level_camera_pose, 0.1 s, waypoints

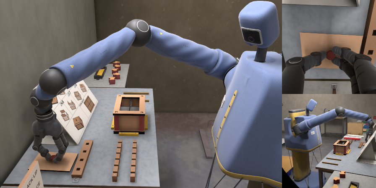R -354 635 760, 0 100 0, 100 0 -7, 12, tips 0 -17 175, 15 17 177, -15 18 177. Base. Camera 671, 0 42 91, 100 -1 0
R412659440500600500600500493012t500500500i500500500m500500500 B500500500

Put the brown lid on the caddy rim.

R412647440500600500600500493000t500514494i500490496m500489496 B500501500
